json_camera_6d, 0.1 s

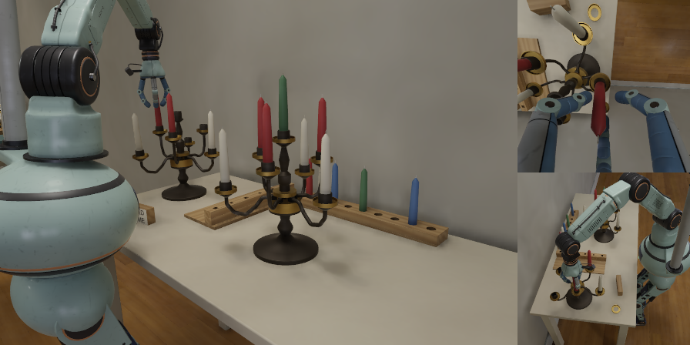R -371 -249 1424, 4 96 26, -29 -24 93, 40, tips 0 -28 146, 24 14 147, -24 14 146. Base. Camera 1172, -3 -96 -26
{"arm": {"position": [-0.371, -0.249, 1.424], "rotation": [-0.957, 0.109, -0.270, -0.289, -0.241, 0.927], "gripper": 0.040, "thumb": [0.000, -0.028, 0.146], "index": [0.024, 0.014, 0.147], "middle": [-0.024, 0.014, 0.146]}, "base": [0.000, 0.000, 0.000]}

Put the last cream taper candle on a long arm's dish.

{"arm": {"position": [-0.372, -0.255, 1.423], "rotation": [-0.957, 0.109, -0.270, -0.289, -0.241, 0.927], "gripper": 0.033, "thumb": [0.000, -0.025, 0.146], "index": [0.020, 0.012, 0.146], "middle": [-0.021, 0.012, 0.146]}, "base": [0.000, 0.000, 0.000]}
